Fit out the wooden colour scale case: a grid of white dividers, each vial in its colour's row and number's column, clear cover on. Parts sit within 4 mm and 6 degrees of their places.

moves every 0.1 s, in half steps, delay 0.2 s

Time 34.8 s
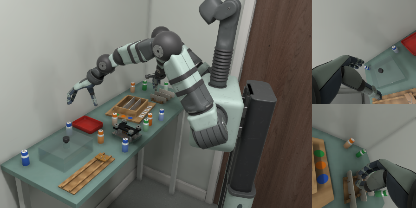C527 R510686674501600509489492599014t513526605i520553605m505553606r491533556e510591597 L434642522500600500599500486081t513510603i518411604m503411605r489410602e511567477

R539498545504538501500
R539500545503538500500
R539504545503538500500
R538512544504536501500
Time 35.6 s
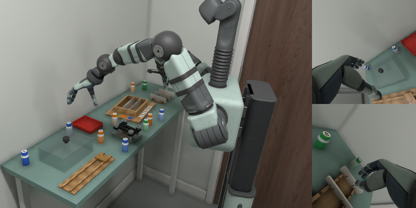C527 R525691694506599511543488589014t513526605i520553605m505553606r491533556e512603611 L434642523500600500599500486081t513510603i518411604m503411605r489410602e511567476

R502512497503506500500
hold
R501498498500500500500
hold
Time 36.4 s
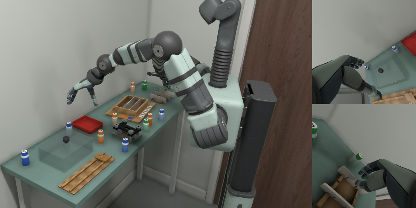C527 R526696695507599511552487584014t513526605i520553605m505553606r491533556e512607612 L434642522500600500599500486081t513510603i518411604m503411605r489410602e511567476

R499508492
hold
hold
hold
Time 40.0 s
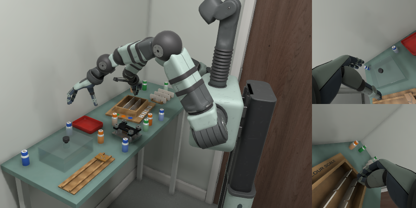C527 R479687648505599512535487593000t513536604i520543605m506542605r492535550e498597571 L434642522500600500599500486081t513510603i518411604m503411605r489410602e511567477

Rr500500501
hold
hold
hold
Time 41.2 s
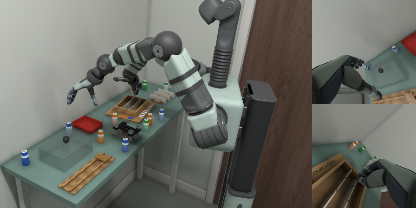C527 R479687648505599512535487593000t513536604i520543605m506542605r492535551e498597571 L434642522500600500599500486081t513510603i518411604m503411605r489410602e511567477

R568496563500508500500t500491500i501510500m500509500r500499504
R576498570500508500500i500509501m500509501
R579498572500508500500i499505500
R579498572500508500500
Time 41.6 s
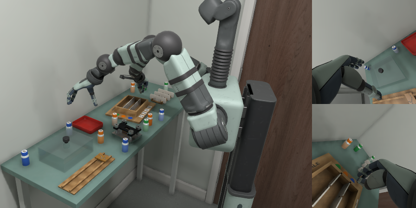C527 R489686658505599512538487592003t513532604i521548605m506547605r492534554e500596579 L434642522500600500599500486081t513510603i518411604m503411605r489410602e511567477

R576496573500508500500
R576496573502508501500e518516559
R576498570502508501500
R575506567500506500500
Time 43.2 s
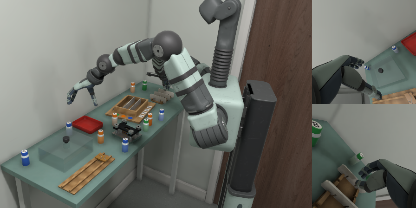C527 R526696694507599511550487585014t513526604i520553605m506553606r492534555e511607611 L434642522500600500599500486081t513510603i518411604m503411605r489410602e511567476

R498514499
hold
hold
hold
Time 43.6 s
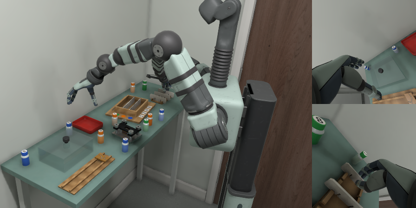C527 R525700694506599511549488586014t513526604i520553605m506553606r492534555e511610612 L434642523500600500599500486081t513510603i518411604m503411605r489410602e511567476

R502498497
Ri500499500m500497499
Rt500503500i500496500m500494499
hold
Ri500495500m500495500
Rt500503500i500495500m500495500
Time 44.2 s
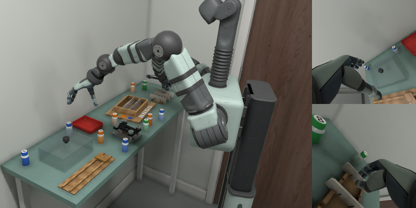C527 R525700694506599511550488586011t513527604i520551605m506550605r492534555e511610612 L434642522500600500599500486081t513510603i518411604m503411605r489410602e511567476

Ri500495500m500495500
Rt499503501i500495500
Ri500496500m499500500
Rt500503499i500499499m499498499
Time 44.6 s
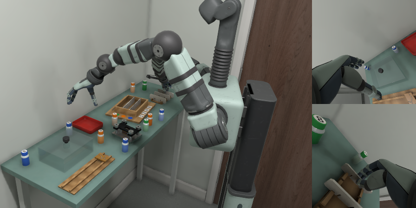C527 R525700694506599511550488586002t513530604i520546605m506544605r492534555e511610612 L434642522500600500599500486081t513510603i518411604m503411605r489410602e511567476

Rt501507497i499497498m499496498r500500498
R501496498t501509496i498496497m500495497
R501486498t501511496i499497498m500494498r500500497
R501470498t501512496i499495498
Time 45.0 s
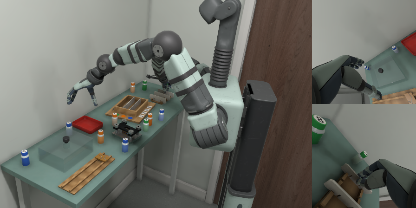C527 R525700694506599511550488586000t513531605i520543606m505543605r492534555e511610612 L434642522500600500599500486081t513510603i518411604m503411605r489410602e511567476

R502452497t501511497m499494498r500500498
R499438492r500500498
R478432472500498500500
R454436451500494500500r500500498
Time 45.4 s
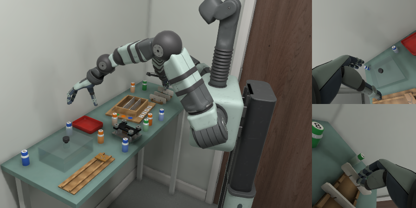C527 R525693694506599511549488586000t513532604i520543606m506543606r492534552e511603610 L434642523500600500599500486081t513510603i518411604m503411605r489410602e511567476

R435458432501492498500
R426484421501492498500r500501498
R423498419500492500500e466496430
R424500420500492500500
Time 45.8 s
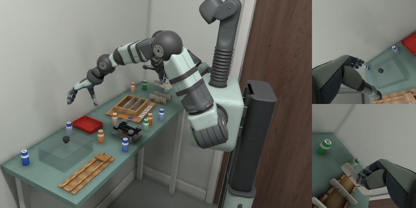C527 R516682685506599511546487588000t513532605i520543606m505543606r492534550e508595600 L434642522500600500599500486081t513510603i518411604m503411605r489410602e511567476

R424500420498492499500r500501499
R423498419500492500500
R423496419500492500500
R426500421499492502500
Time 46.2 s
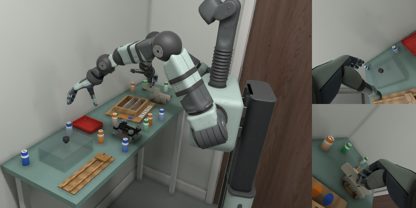C527 R499683668506599512541487590000t513532605i520543606m505543606r492535548e502594585 L434642522500600500599500486081t513510603i518411604m503411605r489410602e511567477

R437506434499494502500
R452514450500496500500
R473520469
R489520485500498500500
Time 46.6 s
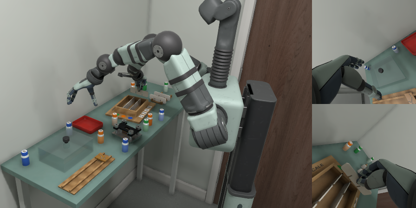C527 R483683652505599512536487592000t513532605i520543606m505543606r492536548e500594573 L434642522500600500599500486081t513510603i518411604m503411605r489410602e511567477

R497512493
hold
hold
hold
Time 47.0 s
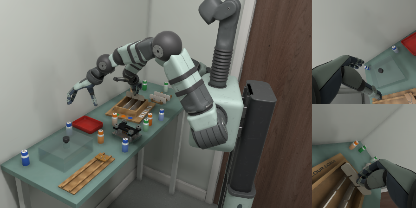C527 R479687648505599512534487593000t513532605i520543606m505543606r492536548e498597571 L434642523500600500599500486081t513510603i518411604m503411605r489410602e511567477

R502500501498498499500
R500504503497496498500
R501506506495494497500
R502508504498494496500
R502510501500496497500
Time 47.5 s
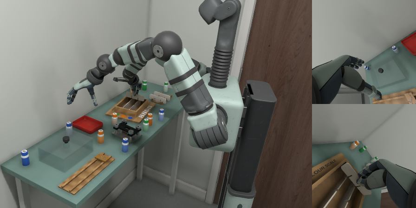C527 R479688648506599511533488594000t513532605i520543606m505543606r492536548e498597572 L434642522500600500599500486081t513510603i518411604m503411605r489410602e511567477

R501510498498498499500
R502508497
R502510497
R502510497
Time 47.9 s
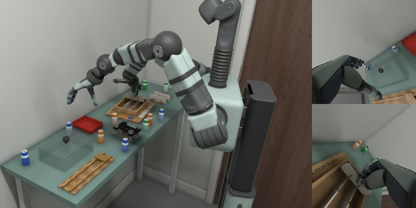C527 R479690649507599509530489595000t513532605i520543606m505543606r492536548e497599573 L434642522500600500599500486081t513510603i518411604m503411605r489410602e511567477

R501510498
R501508498
R501508498
R501508498
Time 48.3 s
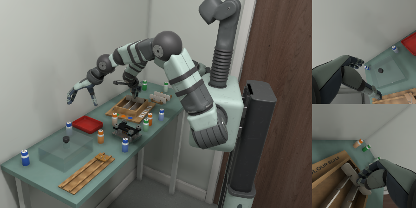C527 R479693649507599509530489595000t513532605i520543606m505543606r492536548e497601574 L434642522500600500599500486081t513510603i518411604m503411605r489410602e511567477

R503510500
R504510498
R502510497
R501508498
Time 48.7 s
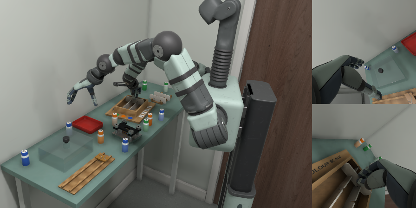C527 R479695649507599509530489595000t513532605i520543606m505542606r492536548e496602574 L434642522500600500599500486081t513510603i518411604m503411605r489410602e511567477

R501508498
R502506497
hold
hold
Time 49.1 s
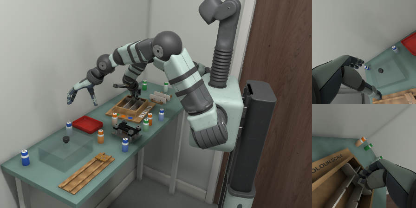C527 R479697649507599509530489595000t513532605i520543606m505542606r492536548e496604575 L434642522500600500599500486081t513510603i518411604m503411605r489410602e511567477

R503498500
hold
Rt501506499i499497499m500497499
R501500498t500501500i500501500m500501500
Rt500499500
Ri500501500
Rt500499500i500501500m500501500
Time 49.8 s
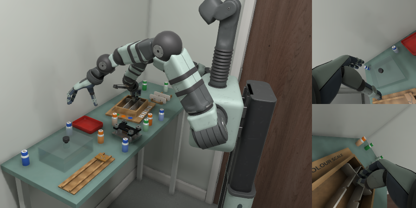C527 R479698649507599509530489595001t513530605i520544606m505544606r492536548e496604575 L434642522500600500599500486081t513510603i518411604m503411605r489410602e511567477

Ri500501500m500502500
R504486498t500495500i500505500m500505500
R504464498t500492499i500509500m500509500r500499504
R519448511502504501500t500495499i500507499e509472494
R548442533502508501500t500499500i500504500m500504500r500499505
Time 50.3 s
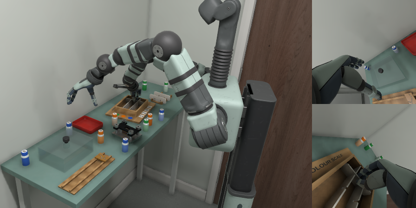C527 R479697649507599509530489595007t513527605i520547606m505547606r492536548e496603575 L434642523500600500599500486081t513510603i518411604m503411605r489410602e511567477

R570456554502512501500t500502500r500499504
R583478566502512501500r500499504
R587494571502512501500
R587498571502512501500r500500501
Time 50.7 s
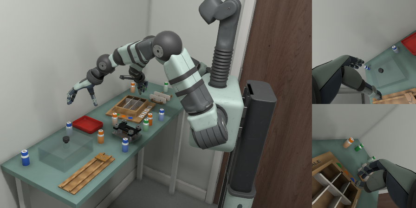C527 R490687658507599510536488593015t512525605i520553606m505553606r492534554e499596577 L434642522500600500599500486081t513510603i518411604m503411605r489410602e511567477

R588502569502512501500
R586504565503512502500
R576516556503512502500
R556532542502510501500
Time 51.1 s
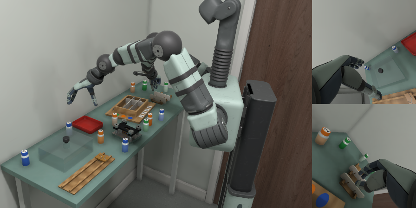C527 R508687673507599510544488589015t513526604i520553606m505553606r492534555e503596590 L434642523500600500599500486081t513510603i518411604m503411605r489410602e511567477

R534538524502506501500
R516532509502504501500
R504520501
hold
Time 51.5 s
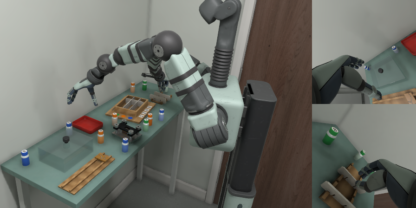C527 R519694682506599510550488586015t513526604i520553606m505553606r492534555e506601601 L434642523500600500599500486081t513510603i518411604m503411605r489410602e511567476

hold
hold
hold
R502508497501498498500
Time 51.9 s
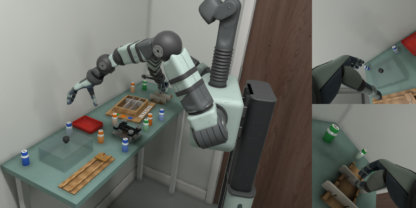C527 R518696682506599511550488586015t513526604i520553606m505553606r492534555e506603602 L434642522500600500599500486081t513510603i518411604m503411605r489410602e511567476

R502518497503496500500
R502518497
R504514498
Re494514498
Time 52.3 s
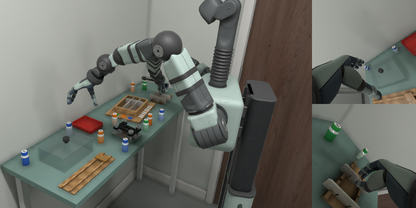C527 R519699682507599512549487586015t513526604i520553606m505553606r492534555e505605603 L434642522500600500599500486081t513510603i518411604m503411605r489410602e511567477

hold
hold
hold
Rt500502500i500497499m500497499
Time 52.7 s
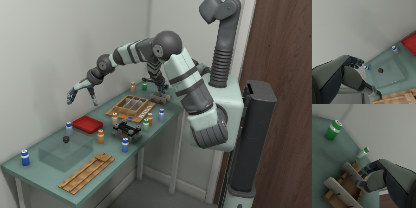C527 R519700682507599512549487586015t513526604i520553606m505553606r492534555e505607602 L434642522500600500599500486081t513510603i518411604m503411605r489410602e511567477

Rt500505500i500494499m500494499
Ri500494500
Rt500505500m500495500
Rt500504500i500495500m500496500
Rt500504500i500495500m500495500
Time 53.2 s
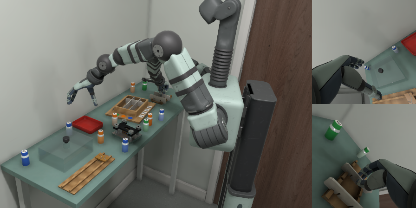C527 R519700682507599512549487586005t513530604i520547605m505547605r492534555e505607602 L434642522500600500599500486081t513510603i518411604m503411605r489410602e511567477

R502496497m500498500
R502486497t500504499i499498499m500499499
R502474497t501509497i498497498m500497498r500500498
R501456498t501511496i498496498m499496498
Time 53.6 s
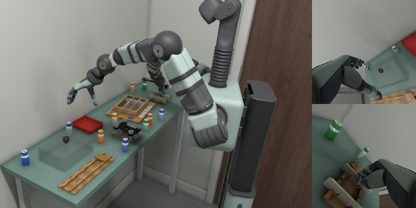C527 R519700682506599512549487586000t513531605i521544606m505545606r492534555e505607602 L434642522500600500599500486081t513510603i518411604m503411605r489410602e511567477

R497442493t501511496i499495498m499494498r500500497
R480432476500498500500i499494498
R462432456500496500500m500494497r500500498
R442454437500494500500r500500498
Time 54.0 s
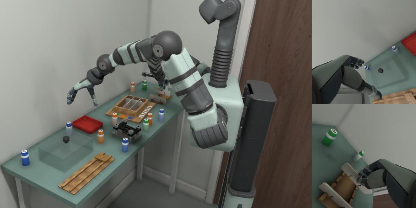C527 R517688680506599512548487587000t513533604i520544606m505544606r492534552e506597598 L434642523500600500599500486081t513510603i518411604m503411605r489410602e511567476

R428482425500492500500
R423496422498492499500r500500498
R425500423498492499500
R425500423500492500500r500501498
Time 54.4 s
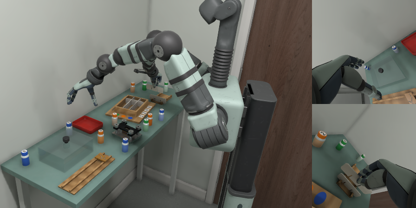C527 R505682667506599512544486589000t513533604i520544606m505544605r492534551e504592587 L434642522500600500599500486081t513510603i518411604m503411605r489410602e511567476

R426498421500492500500
R427498422499492502500e489508439
R430500426499492502500r500501499
R440508439500494500500
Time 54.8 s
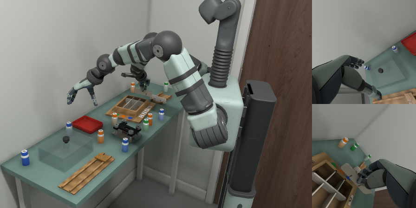C527 R488682651506599512539487591000t513533604i520544606m505544605r492535548e501592574 L434642523500600500599500486081t513510603i518411604m503411605r489410602e511567477

R454516453500496500500
R475522470
R490518486499498502500
R498510496
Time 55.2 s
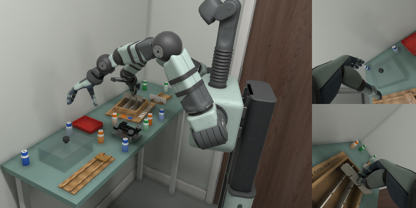C527 R476686638505599512535487593000t513533604i520544606m505544605r492535548e498596564 L434642522500600500599500486081t513510603i518411604m503411605r489410602e511567477

hold
hold
hold
R503500500501500498500
R504504501501498498500
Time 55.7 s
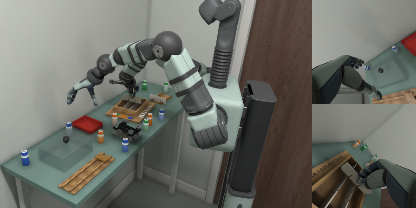C527 R475687638504599512534488593000t513533604i520544606m505544605r492535548e498596564 L434642522500600500599500486081t513510603i518411604m503411605r489410602e511567477

R503508502502496497500
R503510502
R503510500
R503510500502500501500
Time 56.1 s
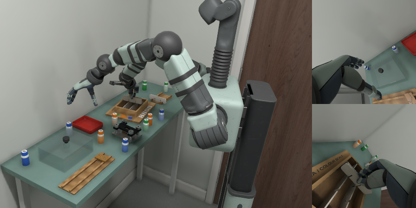C527 R476689639506599513533486593000t513533604i520544606m505544605r492535548e497598564 L434642522500600500599500486081t513510603i518411604m503411605r489410602e511567477

R501508498
R502508497
R502510497
R502510497
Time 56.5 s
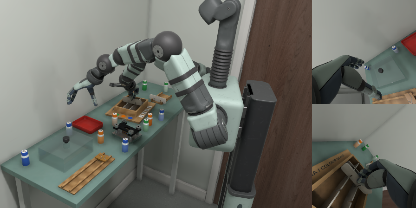C527 R476691639506599513533485593000t513533604i520544606m505544605r492535548e497599564 L434642522500600500599500486081t513510603i518411604m503411605r489410602e511567477

R501510498
R503510500
R503510500
R501510498
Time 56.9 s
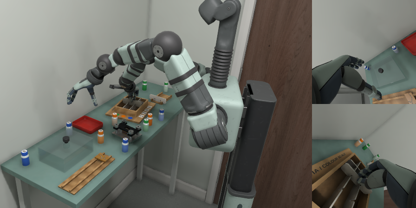C527 R476694639506599513533485593000t513533604i520544606m505544605r492535548e496601565 L434642522500600500599500486081t513510603i518411604m503411605r489410602e511567477

R501510498
R501508498
R501508498
R503510500
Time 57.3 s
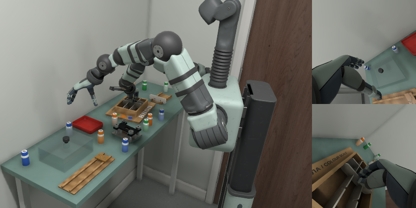C527 R476696639506599513533486593000t512533604i520544606m505544605r492535548e495603566 L434642522500600500599500486081t513510603i518411604m503411605r489410602e511567477

R504508498
hold
hold
Rt501505498i499497499m500497499
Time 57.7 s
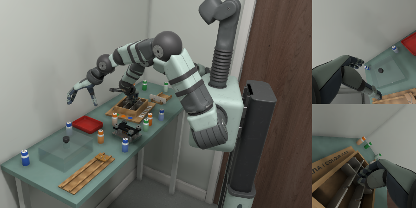C527 R476698639506599513533485593000t513533604i520544606m505544605r492535548e495604566 L434642522500600500599500486081t513510603i518411604m503411605r489410602e511567477

R501502498t500499500i500499500m500499500
Ri500501500m500501500
Rt500499500
Ri500501500m500501500
R501496498t500499500i500502500m500501500
R503476500t500495500i500506500m500506500
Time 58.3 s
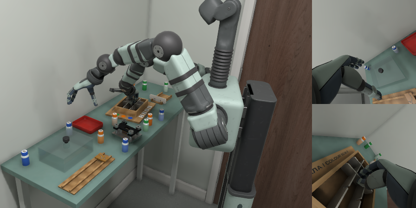C527 R476698639506599513533486593002t512531605i520545606m506545606r492535548e495605566 L434642522500600500599500486081t513510603i518411604m503411605r489410602e511567477

R508456503500502500500t500494500i500507499m500507499r500499504
R529444521500506500500t500496500m500506500r500498505
R553444542500508500500i500503500r500498505
R574464559499510502500r500500504
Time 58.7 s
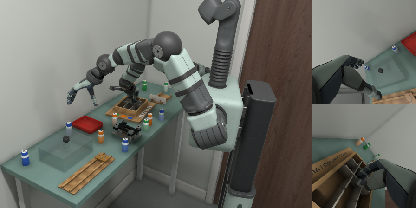C527 R476694639506599513533486593010t512528605i520550606m506550605r492535548e496601566 L434642522500600500599500486081t513510603i518411604m503411605r489410602e511567477

R581486566499510502500
R583496570500512500500e507500553
R583498570500512500500r500500501e507504556
R582504567500510500500
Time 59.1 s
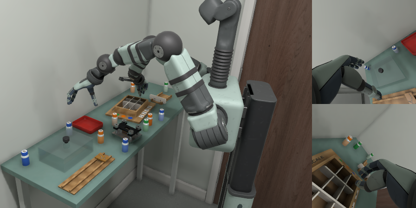C527 R490687651506599512540486591015t512526605i520553606m506553605r492534554e499595573 L435642522500600500599500486081t513510603i518411604m503411605r489410602e511567477

R578512562500510500500
R560526547499508502500
R540538530500506503500
R521534515502504501500
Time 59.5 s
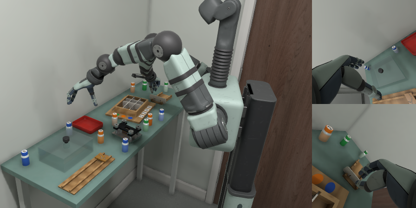C527 R508689667507599511548487587015t512526605i520553606m506553605r492534555e502597589 L434642522500600500599500486081t513510603i518411604m503411605r489410602e511567477

R508524503
R502512497500502500500
R502502497
hold
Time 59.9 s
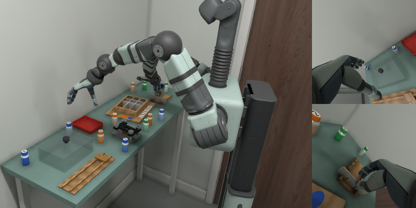C527 R512695671507599511550487586015t512526605i520553606m506553605r492534555e502601593 L434642523500600500599500486081t513510603i518411604m503411605r489410602e511567477

hold
R501508496503498500500
R502516494503496500500
R502518494
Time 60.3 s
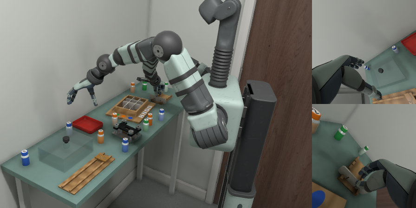C527 R512696671507599511550488585015t512526605i520553606m506553605r492534555e502601593 L434642522500600500599500486081t513510603i518411604m503411605r489410602e511567476

R502512497500498500500
R502506497
hold
hold
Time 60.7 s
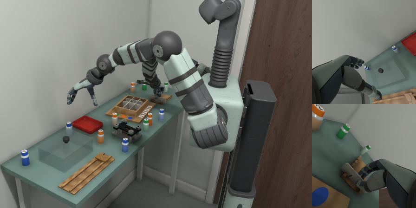C527 R512699670507599512549486586015t512526605i520553606m506553605r492534555e501604593 L434642522500600500599500486081t513510603i518411604m503411605r489410602e511567477

R501498498
Rt500502500i500498500m500498500
Rt500505500i500494500m500494500
Rt500505500
Rt500505500i500494500m500494500
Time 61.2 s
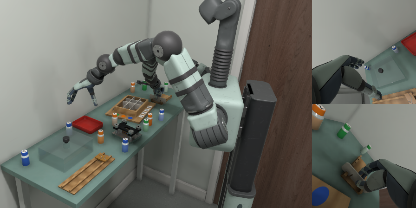C527 R512700670507599512548487586013t512527605i520552606m506552606r492534555e501604593 L434642522500600500599500486081t513510603i518411604m503411605r489410602e511567477

Rt500505500i500494500m500494500
Rt500505500i500494500m500495500
R502496497t500503500i500496499m499498499
R502488497t501505498i499496498m499497498
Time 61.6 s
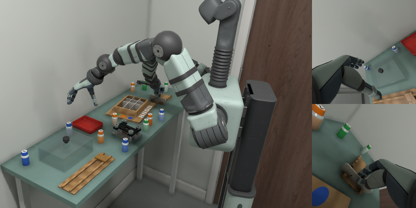C527 R512700670507599512548487586001t513532605i520545606m506545606r492534555e501604593 L434642522500600500599500486081t513510603i518411604m503411605r489410602e511567477

R501474498t501511496i498496498m499496497r500500498
R501458498t502513495i499498499
R499446494m500496498r500500497
R485434480500498500500t502511496
